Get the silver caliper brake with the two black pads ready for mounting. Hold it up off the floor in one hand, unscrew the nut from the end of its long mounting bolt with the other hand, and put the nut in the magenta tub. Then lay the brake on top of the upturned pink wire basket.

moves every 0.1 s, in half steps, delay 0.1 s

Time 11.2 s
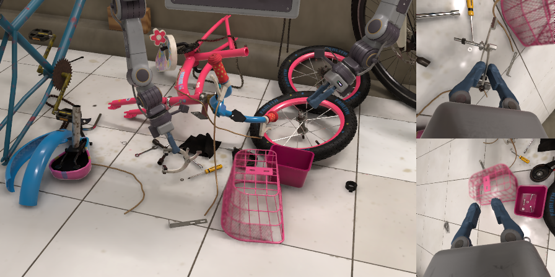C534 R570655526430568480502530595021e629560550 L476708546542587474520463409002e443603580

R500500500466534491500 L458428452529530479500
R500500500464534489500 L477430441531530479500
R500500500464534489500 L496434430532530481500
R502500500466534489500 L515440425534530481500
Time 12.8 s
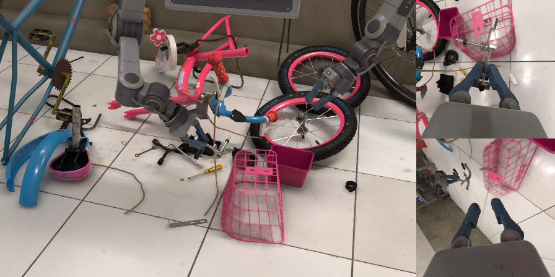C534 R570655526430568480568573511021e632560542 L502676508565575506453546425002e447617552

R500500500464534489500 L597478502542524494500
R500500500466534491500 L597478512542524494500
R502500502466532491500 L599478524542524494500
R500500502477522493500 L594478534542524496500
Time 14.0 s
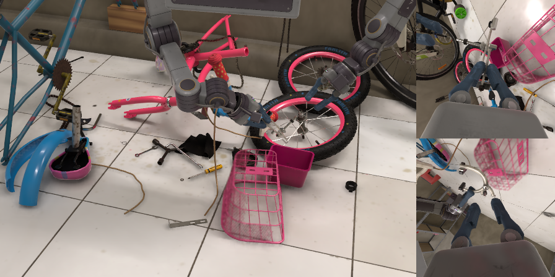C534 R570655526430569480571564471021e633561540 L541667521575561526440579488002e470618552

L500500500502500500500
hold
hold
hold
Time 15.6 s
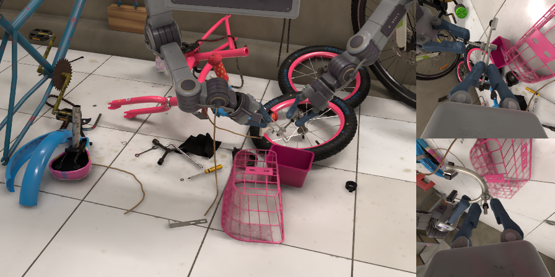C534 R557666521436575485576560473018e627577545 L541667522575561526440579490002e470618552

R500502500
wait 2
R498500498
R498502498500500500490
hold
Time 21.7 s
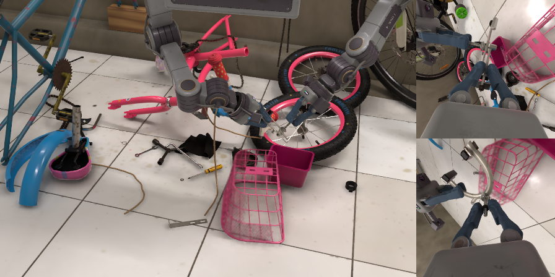C534 R557667521436575485565564541009e625577549 L541667522575561526440579490002e470618552

R500500500586398522500
R500500500586398522500
R500500500586398522500
R500500500588398521500
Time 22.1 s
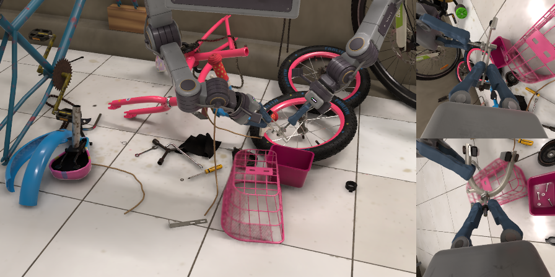C534 R557667521436575485516532593009e621578554 L541667522575561526440579490002e470618552

R500500498588398521500
R500500498586398520500
R500498498586398520500
R500500500586398520500
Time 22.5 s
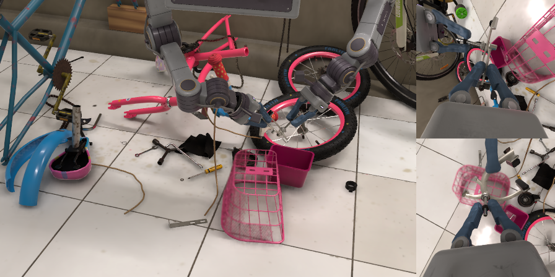C534 R557667521436575485457481588009e618579558 L541667522575561526440579490002e470618552

R500500500588398521500
R500500500588398521500
R500500500588398521500
R500500500586398520500
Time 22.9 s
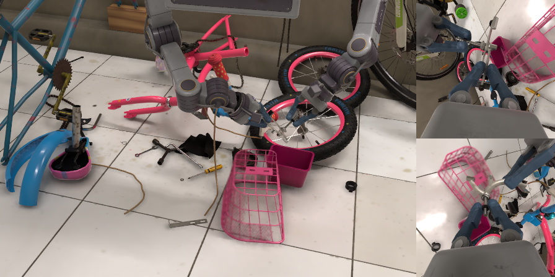C534 R557666521435575485425441529009e613580562 L541667522575561526440579490002e470618552

R500500500586398520500
R500500500588398519500
R500500500588398519500
R500500500588398519500
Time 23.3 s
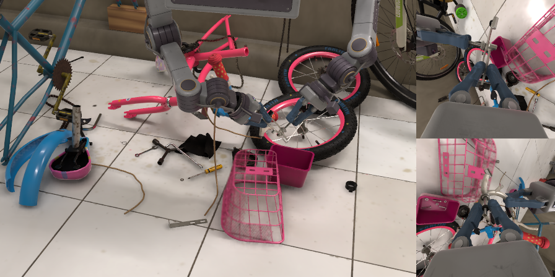C534 R557666521436575485439437452009e608581566 L541667522575561526440579490002e470618552

R500500500588398519500
R500500500588398521500
R502500500586398522500
R502500500582404518507
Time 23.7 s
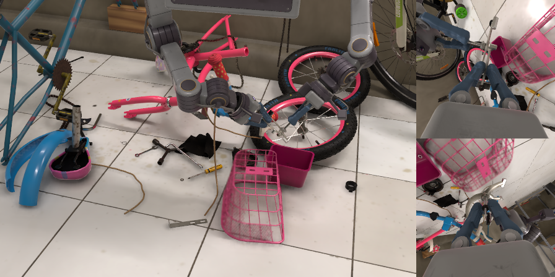C534 R557666521435575485491473404009e602583569 L541667522575561526440579490003e470618552

R502500500559432513500
R500500500531464507500
hold
hold
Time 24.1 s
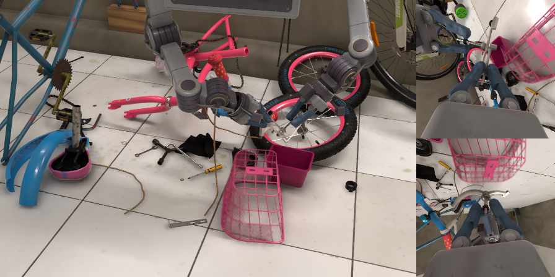C534 R557666521435575485528505404016e599584570 L541667522575561526439579490003e470618552

hold
R500500500496506499500
R500500500471534492500
R500500500443566486500
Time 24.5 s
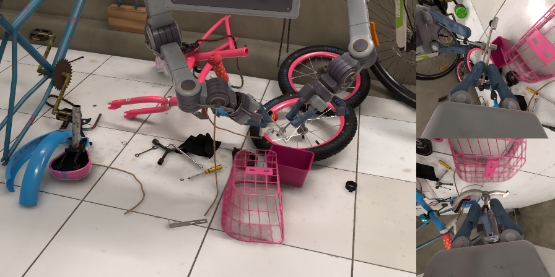C534 R557666521436575485523500403016e599584570 L541667522575561526440579490003e470618552

R500500500424588481500
R502500500416598480500
R500500500414600480500
R500500500412602481500
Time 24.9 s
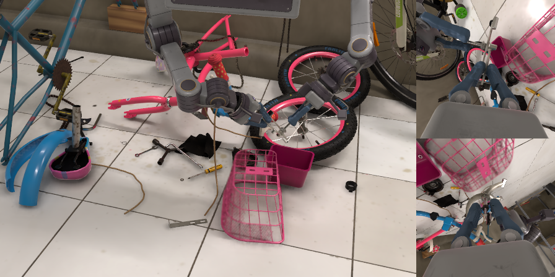C534 R557666521436575485469456416016e604583568 L541667522575561526440579490003e470618552

R500500500412602479500
R500500500412602479500
R500500500412602479500
R500498500412602481500
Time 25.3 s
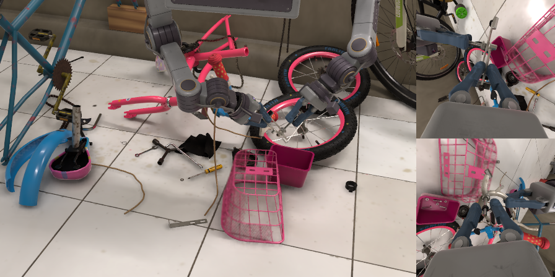C534 R557667521436575485428434479016e609581565 L541667522575561526440579490003e470618552

R500498500412602481500
R502500500414602478500
R500500500414600478500
R500500500414600478500
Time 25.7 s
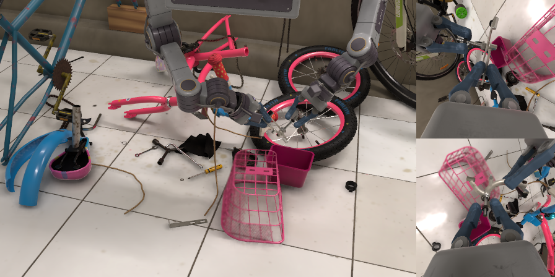C534 R557666521436575485428448547016e613580562 L541667522575561526440579490003e470618552

R500500500412602481500
R500500500412602481500
R500500500412602481500
R500500500412602479500
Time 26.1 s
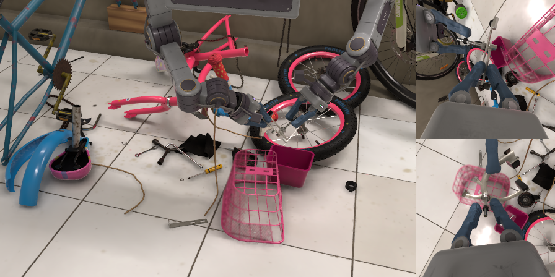C534 R557666521436575484470494595016e617578558 L541667522575561526440579490003e470618552

R500500500414602478500
R500500500414602478500
R500500500414602478500
R500500500412602479500
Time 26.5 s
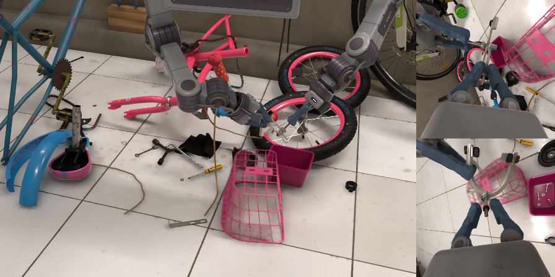C534 R557666521436575485530543585016e621578554 L541667522575561526440579490003e470618552

R500500500412602481500
R500500502414602480500
R500500502414602478500
R500498500418596480500
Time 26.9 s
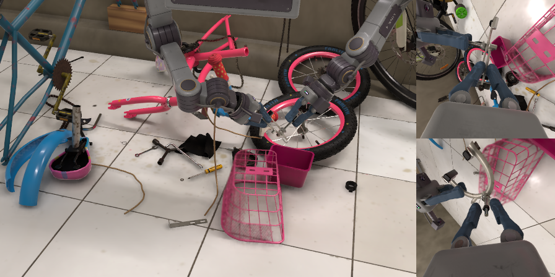C534 R557666521435575485571566523016e625577549 L541667522575561526440579490003e470618552

R502500500441568487500
R502500500469536493500
hold
hold
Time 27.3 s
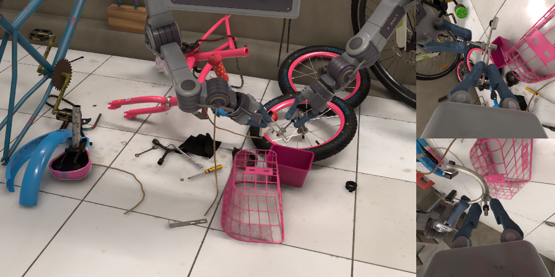C534 R557666521436575485576560473016e627577545 L541667522575561526440579490003e470618552

hold
hold
R498500498
R498502498500500500491
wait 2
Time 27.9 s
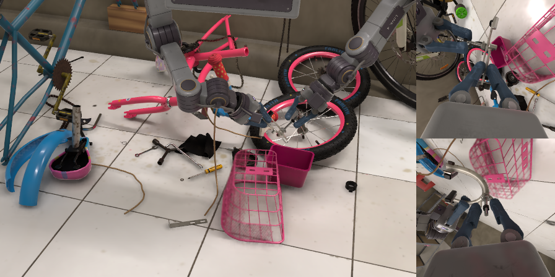C534 R557667521436575485576559473015e627577545 L541667522575561526440579490003e470618552

hold
hold
hold
R500500500500500500496
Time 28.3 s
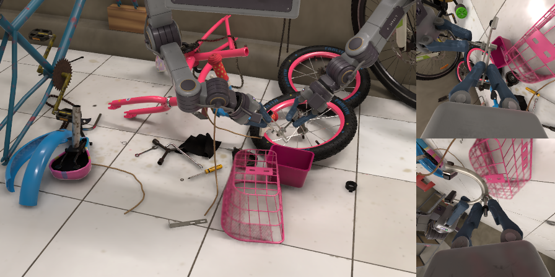C534 R557667521436575485576559473009e627577545 L541667522575561526440579490002e470618552

hold
R500500500504494501500
R500500500529466508500
R500500500557434514500
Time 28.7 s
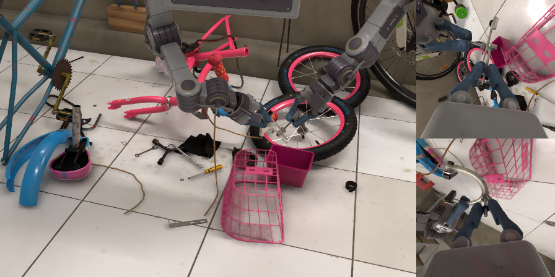C534 R557667521436575485576560476009e626577545 L541667522575561526440579490002e470618552

R500500500576412519500
R500500500584402520500
R500500500586400522500
R500500500588398521500
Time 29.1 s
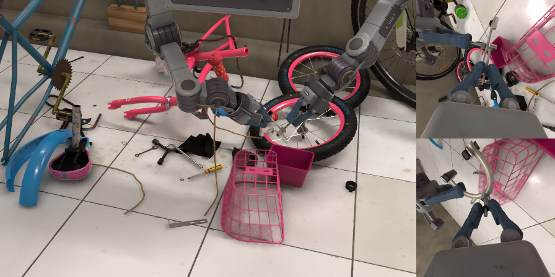C534 R557667521436575485565564541009e625578549 L541667522575561526440579489003e470618552

R500500500586398520500
R500498500586398520500
R500498500586398520500
R500500500588398521500
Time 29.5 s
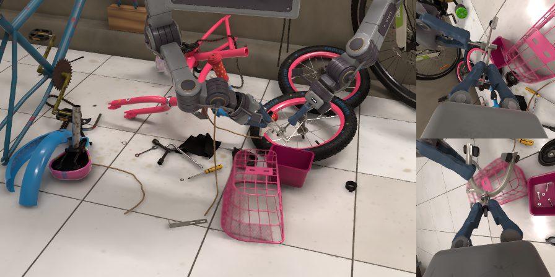C534 R557667521436575485516532593009e621578554 L541667522575561526440579489003e470618552

R500500498588398521500
R500500498588398521500
R500500500586398520500
R500500500586398520500
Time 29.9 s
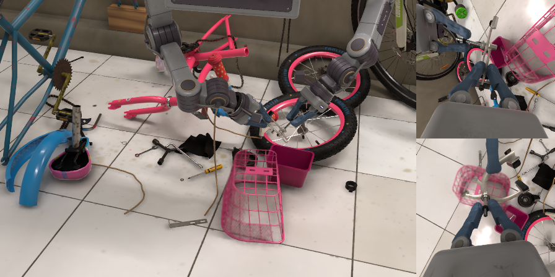C534 R557666521435575485451474583009e616579559 L541667522575561526440579490002e470618552

R500500500588398519500
R500500500588398519500
R500500500588398519500
R500502500586398520500
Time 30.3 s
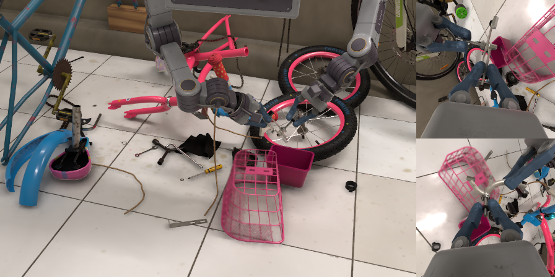C534 R557666521436575485424438519009e611580564 L541667522575561526440579490002e470618552

R500502500586398520500
R500500500588398519500
R500500500588398521500 L500498500
R502500500588398521500
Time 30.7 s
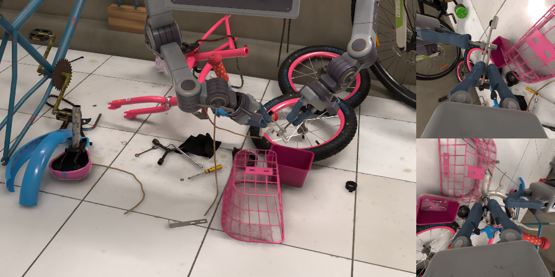C534 R557666521436575485444440443009e606582567 L541667522575561526440579490002e470618552

R502500500588398519500
R500500500588398519500
R500500500588398519500
R500500500582404520510
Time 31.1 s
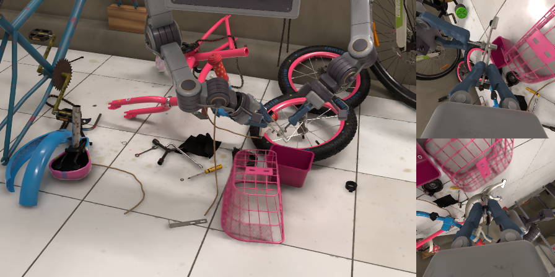C534 R557666521436575485499479402009e601584569 L541667522575561526440579490002e470618552

R500500500559432513507
hold
hold
R500500500498502498500
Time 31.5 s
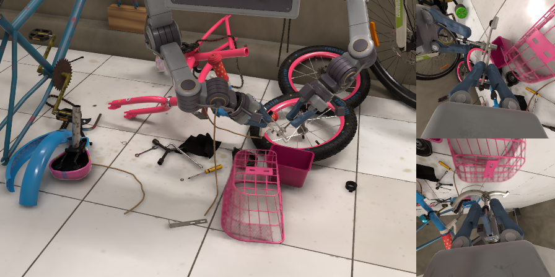C534 R557666521436575485528505404016e598585570 L541667522575561526440579490002e470618552

R500500500471532494500
R500500500443566486500
R500500500424590481500
R502500500416600480500
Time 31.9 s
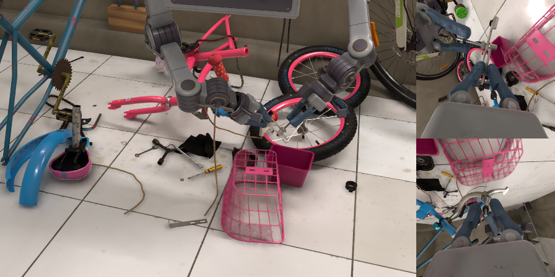C534 R557666521436575484506484401016e599584570 L541667522575561526440579490002e470618552

R502500500414602480500
R500500500412602481500
R498500500412600481500
R500500500412600479500
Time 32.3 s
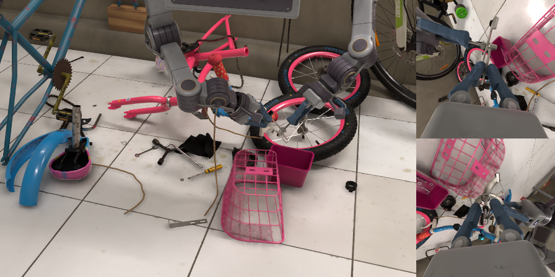C534 R557666521436575485444440443016e606582567 L541667522575561526440579490002e470618552

R500500502412602479500
R500500502414602478500
R500500500414602478500
R500500500414602478500
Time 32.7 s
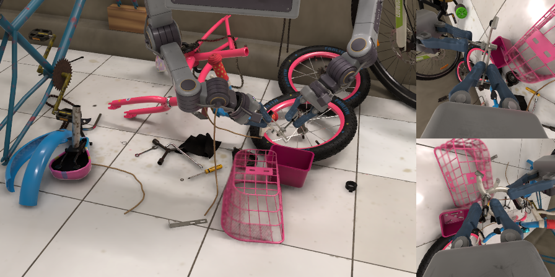C534 R557667521436575485423436509016e610581564 L541667522575561526440579490002e470618552

R500500500412602481500
R500500500412602481500
R500500500412602481500
R500498500414602478500
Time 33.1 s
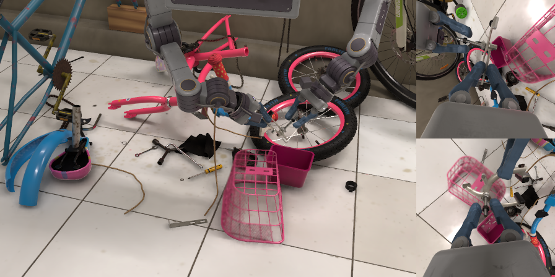C534 R557667521436575484450475583016e616579560 L541667522575561526440579490002e470618552

R500498500414602478500
R500500500414602478500
R500500500412602481500
R500500500412602481500
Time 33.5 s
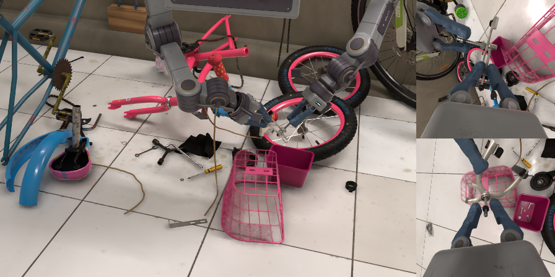C534 R557666521436575485508526596016e620578555 L541667522575561526440579490002e470618552

R500500500412602481500
R500500500414602478500
R500500502414602478500
R500500500414602478500
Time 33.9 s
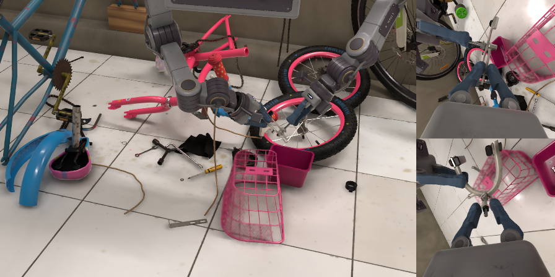C534 R557667521436575485560562550016e624577550 L541667522575561526440579490002e470618552

R500500500412602481500
R500500500416596480500
R502500500441568487500
hold
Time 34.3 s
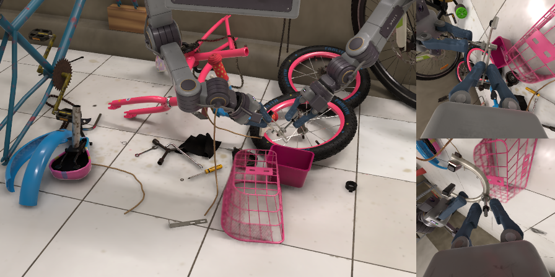C534 R557667521436575485576561480016e626577546 L541667522575561526440579490002e470618552

R500500500490512498500
hold
hold
hold
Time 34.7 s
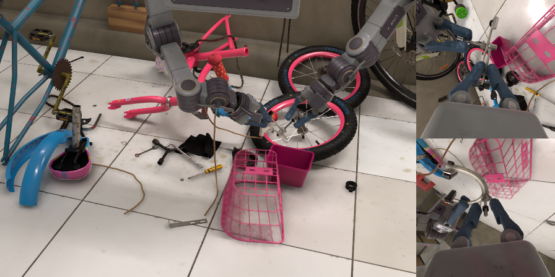C534 R557667521436575485576560473016e627577545 L541667522575561526440579490002e470618552

hold
R502498500500500500491
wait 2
R500500500
hold
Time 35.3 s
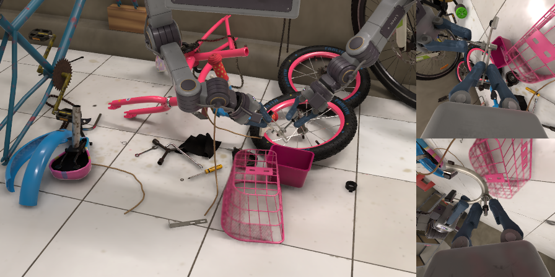C534 R557666521436575485576559473010e627577545 L541667522575561526440579490002e470618552

hold
hold
hold
R500500500504494501496
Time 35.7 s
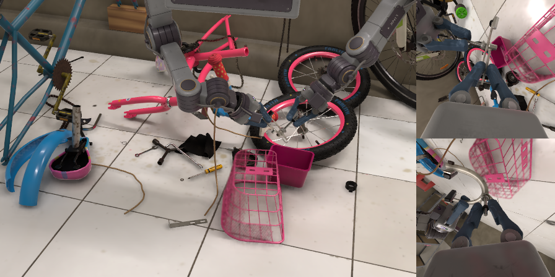C534 R557666521436575485576559473009e627577545 L541667522575561526440579490002e470618552

R500500500529466508500
R500500500557434514500
R500500500575412517500
R500500500584402520500
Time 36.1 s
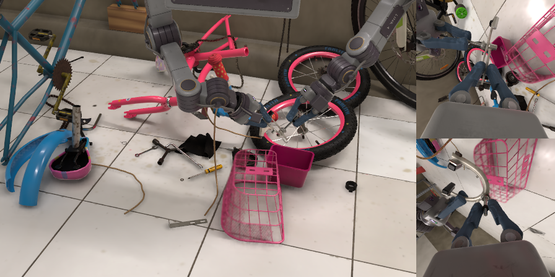C534 R557666521436575485575566504009e626577547 L541667522575561526440579490003e470618552

R500500500586400522500
R500500500586398522500
R500500500588398521500
R500500500588398519500
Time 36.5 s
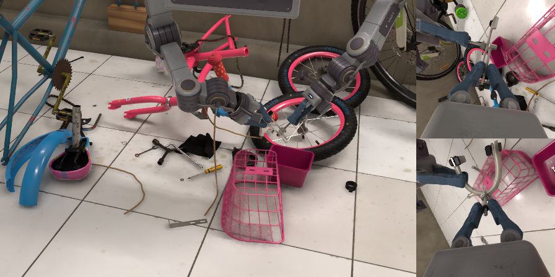C534 R557666521436575485544552573009e623577551 L541667522575561526440579490003e470618552

R500500500588398519500
R500500500586398520500
R500500500586398522500
R500500500586398522500
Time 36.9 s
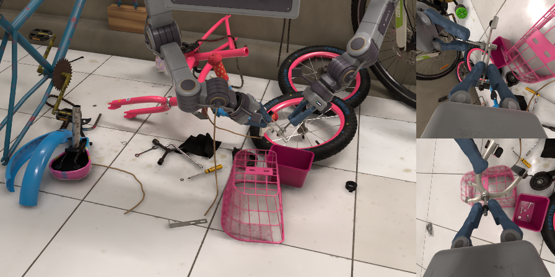C534 R557666521436575485477500597009e619578557 L541667522575561526440579490003e470618552

R500500498586398522500
R500500498588398519500
R500500498588398519500
R500500500588398519500
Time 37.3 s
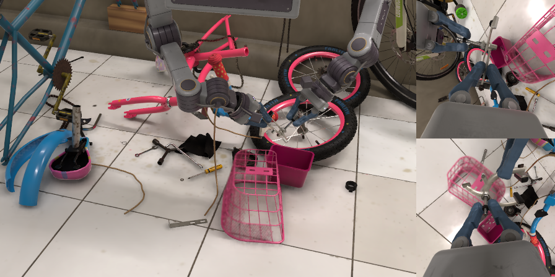C534 R557666521436575485435457563009e615579560 L541667522575561526440579490003e470618552

R500500500586398520500
R500500500586398520500
R500500500586398520500
R500500500588398519500
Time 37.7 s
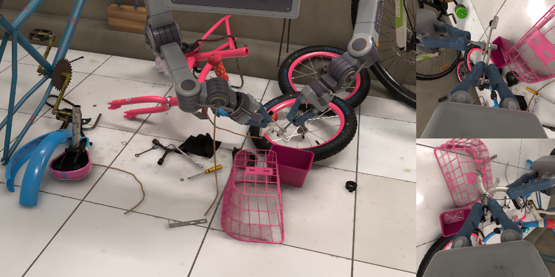C534 R557666521436575485428434480009e609581565 L541667522575561526440579490003e470618552

R500500500588398521500
R500500500588398521500
R502500500586398520500
R500500500588398519500
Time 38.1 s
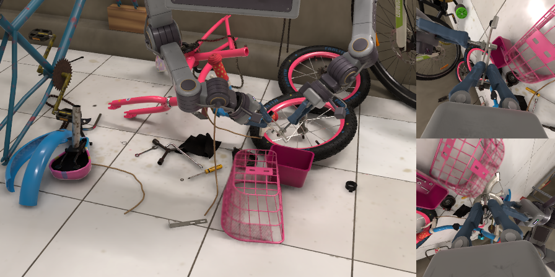C534 R557666521435575485469456416009e604582568 L541667522575561526440579490003e470618552

R500500500588398519500
R500500500584404518510
R500500500559432513507
hold
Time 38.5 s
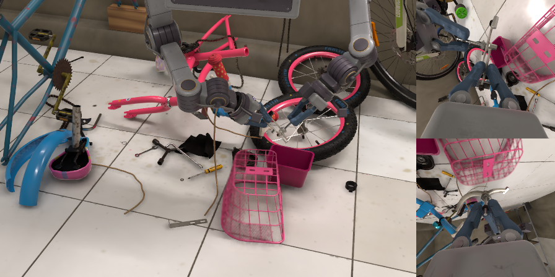C534 R557666521436575485519496402011e600584570 L541667522575561526440579490003e470618552

R500500500510488502500
R502500500498502498500
R502500500471532492500
R500500500443566486500
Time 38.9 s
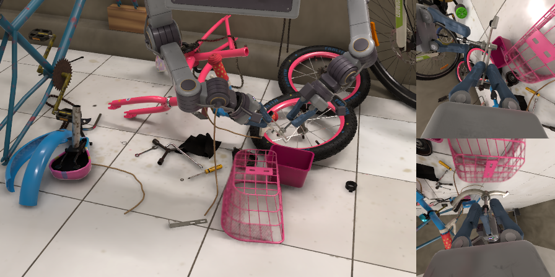C534 R557666521436575485527503404016e599584570 L541667522575561526440579490003e470618552

R500500500425590483500
R500500500416598480500
R500500500414600480500
R500500500412602479500
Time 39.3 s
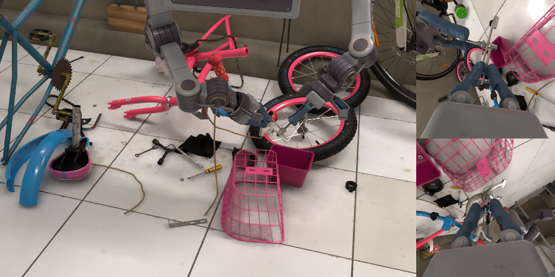C534 R557666521436575485476461411016e603583569 L541667522575561526440579490003e470618552

R500500500412602479500
R500500500412602479500
R500500500414602480500
R500500500414602480500
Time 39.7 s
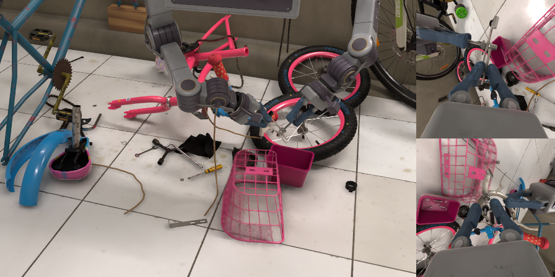C534 R557666521436575485431435470016e608581566 L541667522575561526440579490003e470618552

R500500500412602481500
R500500500412602479500
R500498500412602479500
R500498500412602479500
